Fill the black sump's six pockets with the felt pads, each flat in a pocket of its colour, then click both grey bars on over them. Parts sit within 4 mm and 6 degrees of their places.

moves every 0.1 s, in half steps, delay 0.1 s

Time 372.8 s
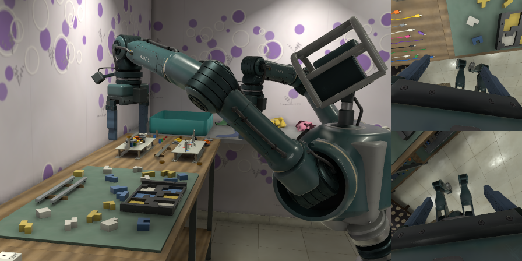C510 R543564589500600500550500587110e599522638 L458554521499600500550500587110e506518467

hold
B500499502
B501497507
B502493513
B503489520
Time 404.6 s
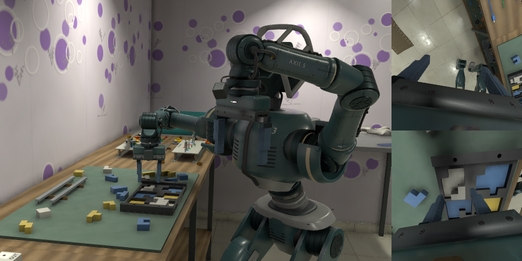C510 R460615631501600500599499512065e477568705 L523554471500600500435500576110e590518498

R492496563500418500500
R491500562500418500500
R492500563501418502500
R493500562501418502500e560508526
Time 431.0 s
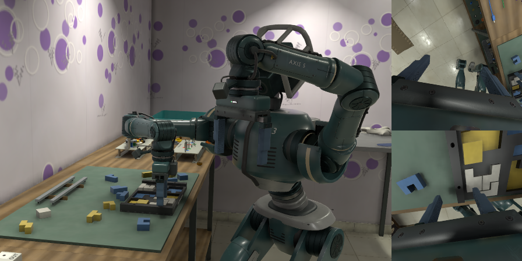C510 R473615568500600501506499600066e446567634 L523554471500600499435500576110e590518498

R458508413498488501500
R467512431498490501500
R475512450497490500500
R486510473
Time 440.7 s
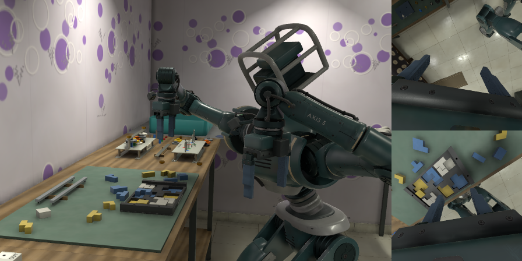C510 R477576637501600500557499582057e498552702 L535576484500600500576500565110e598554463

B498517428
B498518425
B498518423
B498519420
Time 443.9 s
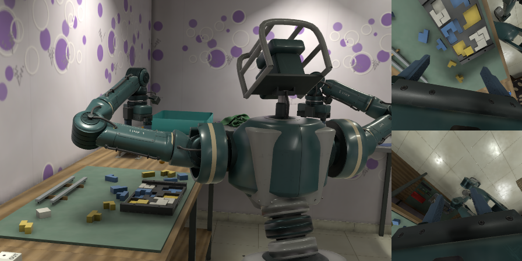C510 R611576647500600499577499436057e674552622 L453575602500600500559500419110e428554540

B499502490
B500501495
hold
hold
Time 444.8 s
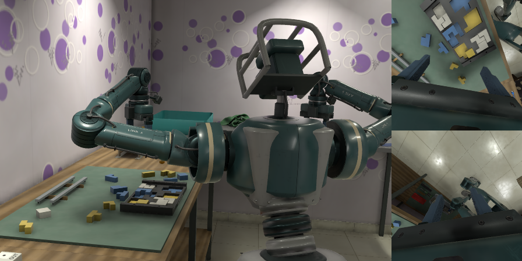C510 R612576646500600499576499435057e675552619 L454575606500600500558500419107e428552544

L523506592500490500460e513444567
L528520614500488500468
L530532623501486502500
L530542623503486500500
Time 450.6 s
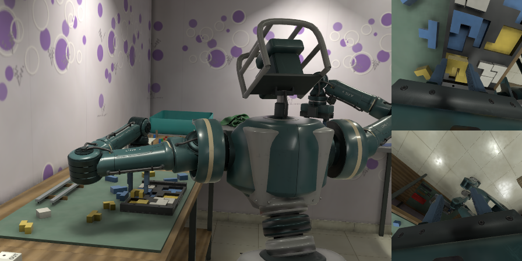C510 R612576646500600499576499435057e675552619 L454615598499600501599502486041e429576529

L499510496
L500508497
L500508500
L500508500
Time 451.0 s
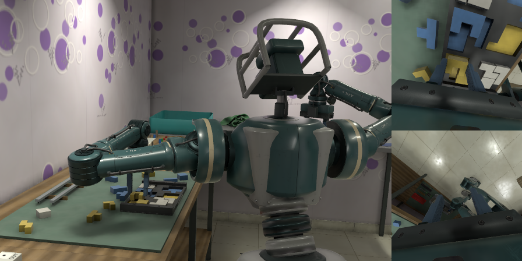C510 R612576646500600499576499435057e675552619 L454617597499600501599501486041e429577528

L500508500
L500508500
L501508502
L501506502
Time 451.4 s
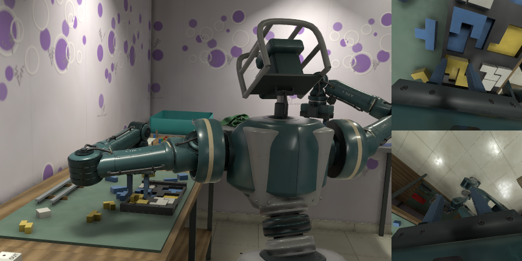C510 R612576646500600499576499435057e675552619 L454619597499600501599502486041e429577528

L500506503
hold
hold
L500500500501500502516
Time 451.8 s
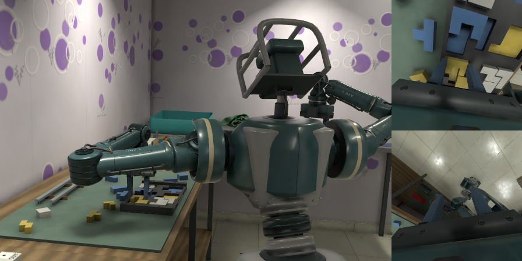C510 R612576646500600499576499435057e675552619 L454620598499600500599501486041e429577528

hold
hold
hold
hold
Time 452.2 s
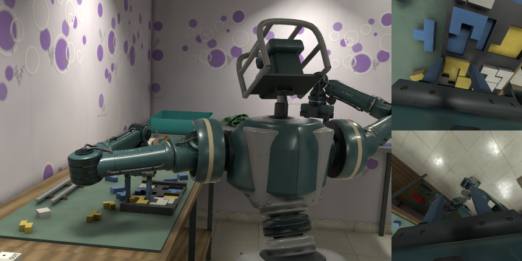C510 R612576646500600499576499435057e675552619 L454620598498600501599502486057e429577528

L500486500
L499470498500500500492
L484470493500506500500
L461482483500516500500
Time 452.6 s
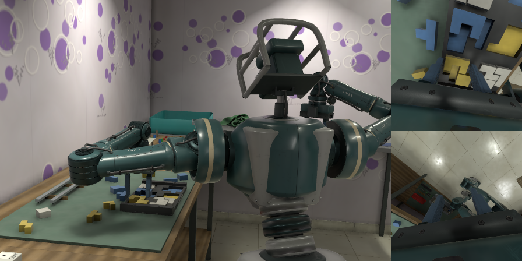C510 R612576646500600499576499435057e675552619 L454616597498600501599502486051e429577527

L432490470500524500500
L409492458500530500500e525510439
L399496451500534500500e527486435
L396498448500536500500e526474443
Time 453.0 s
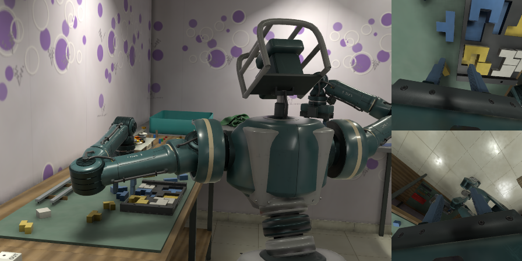C510 R612576646500600499576499435057e675552619 L438614590499600501594502467049e434579516

L394500449500534500500e522468454
L394502452500534500500e516476466
L394502452501536502500e511488481
L396502451500536503500e507500489
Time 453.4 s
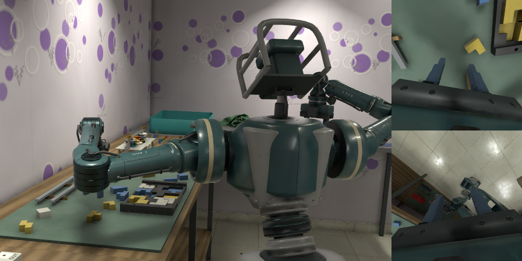C510 R612576646500600499576499435057e675552619 L415614579500600501583501444049e438575508

L402506455500534503500
L412508461501534502500
L430510467498530501500
L448510477498522501500
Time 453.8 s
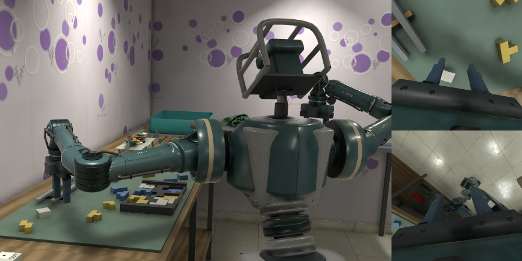C510 R612576646500600499576499435057e675552619 L395615569500600501566501425049e438574508

L470508488500514503500
hold
hold
hold
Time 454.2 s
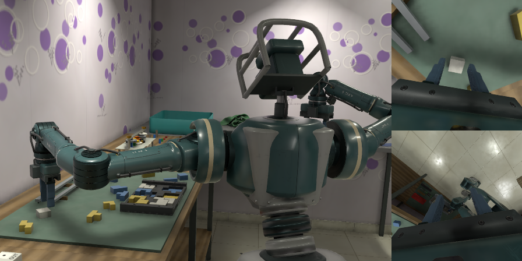C510 R612576646500600499576499435057e675552619 L390616567499600501559501419049e437573509

L503518500499498498500
L503536500
L502532499
L502516499500500500475
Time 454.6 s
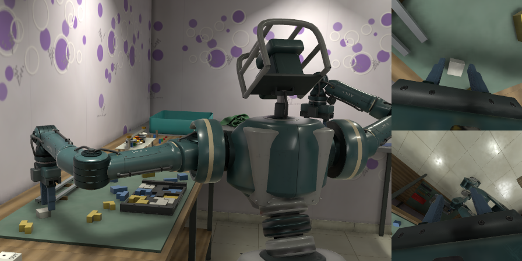C510 R612576646500600499576499435057e675552619 L390621567500600500559500420049e438573509

hold
hold
hold
hold
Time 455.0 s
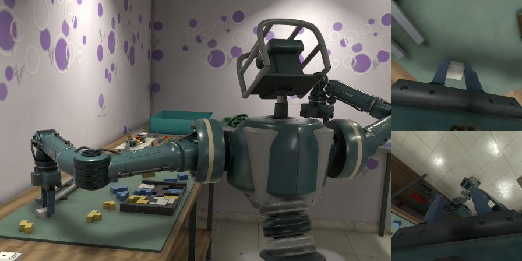C510 R612576646500600499576499435057e675552619 L390622567500600500559501420030e438573508

hold
L500496500
L500472500500500500496e497504505
L503448503e493504511
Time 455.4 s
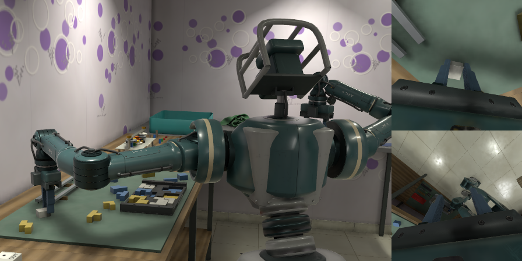C510 R612576646500600499576499435057e675552619 L390619567500600500559500420028e438574509

L518458519498494501500
L536480538498486501500
L559492560499480498500
L577492579500476497500
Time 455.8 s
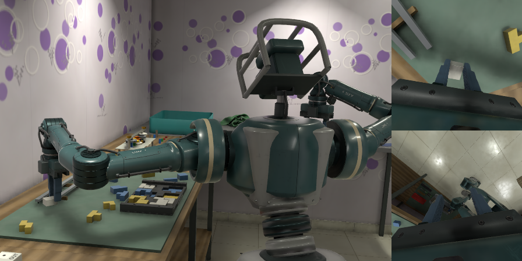C510 R612576646500600499576499435057e675552619 L398613574499600500567500425028e436573511

L586494587500474500500
L589496588500474500500
L588496586502474499500
L585496586502474499500
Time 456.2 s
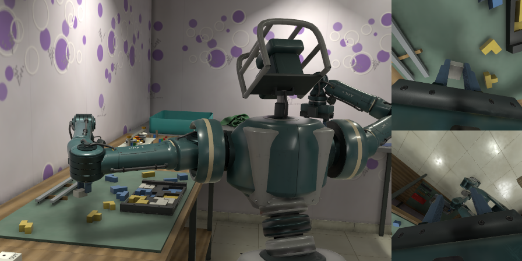C510 R612576646500600499576499435057e675552619 L417612593499600500580501439028e431571521

L585498586500474500500
L586498587500474500500
L586498587502474499500
L585498586502472499500
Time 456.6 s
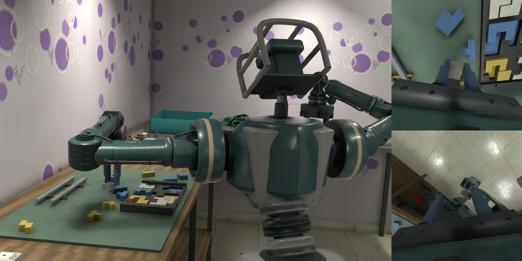C510 R612576646500600499576499435057e675552619 L436611613499600500590501456028e426568539

L585498586500472500500e495484602
L583500584500474500500e503480606
L577502579502474499500
L567502570502474499500
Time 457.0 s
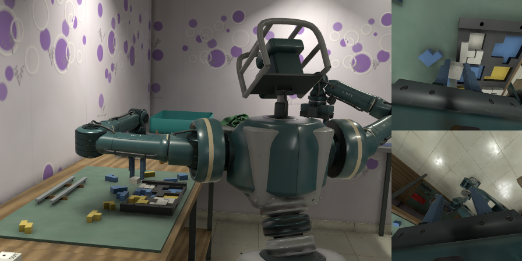C510 R612576646500600499576499435057e675552619 L454611631499600500597501475028e426565561

L554504554502478499500
L539506538500484500500
L519508521500492500500
L505512506
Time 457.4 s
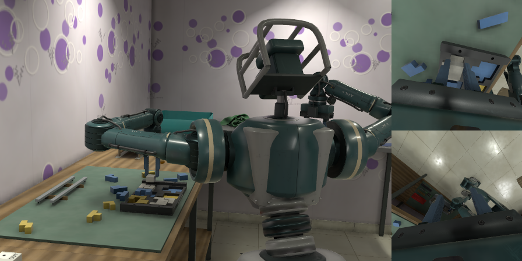C510 R612576646500600499576499435057e675552619 L463613640500600500599500487028e429564573

hold
hold
L500500500
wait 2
L500504500
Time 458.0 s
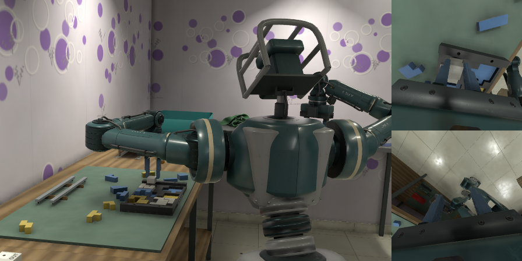C510 R612576646500600499576499435057e675552619 L463614640500600501599500487028e429564573

L498506501501502502500
L498508501
L500510500
L502510499
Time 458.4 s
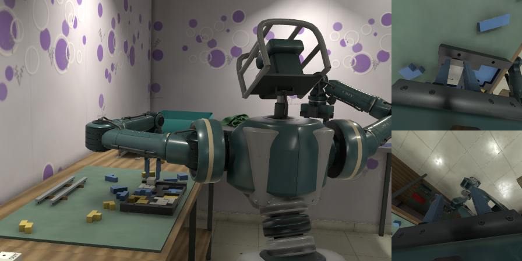C510 R612576646500600499576499435057e675552619 L463616640499600501599501486028e429565573

L500510497
L500508497
L499508498
L499508498
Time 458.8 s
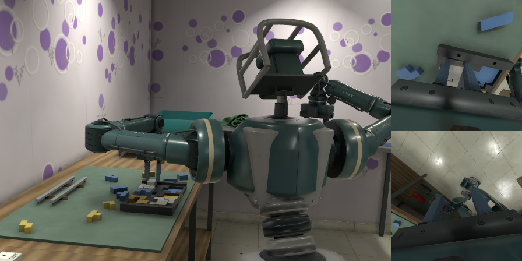C510 R612576646500600499576499435057e675552619 L463617640499600501599501486028e429565572

L500510500
L501508502
L500506503
L500506503
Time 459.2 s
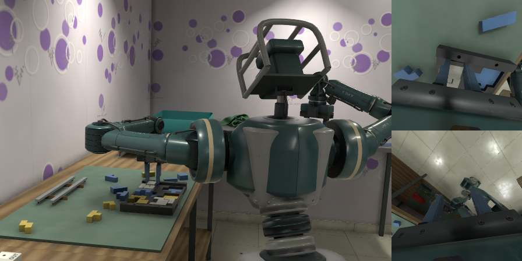C510 R612576646500600499576499435057e675552619 L463619640499600501599501486028e429566572

L500506500
L500504500
L500502500
hold
